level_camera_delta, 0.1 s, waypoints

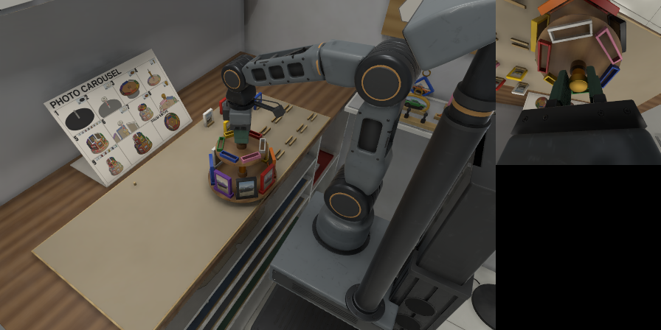R -22 570 721, 0 100 0, -6 0 -100, 29. Base. Camera 770, -1 69 72, 100 1 0

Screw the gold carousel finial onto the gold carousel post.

R500501499499526500496 B500500500
